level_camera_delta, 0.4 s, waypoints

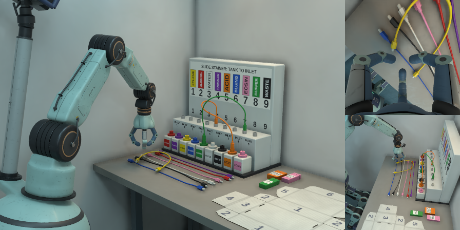R -128 528 1810, -4 100 6, 92 6 -39, 32, tips 0 -25 133, 21 12 133, -20 12 132. Base. Camera 610, 0 21 98, 100 0 0

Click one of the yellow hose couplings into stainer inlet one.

R470545524498479494500t500499500i500500500m500500500
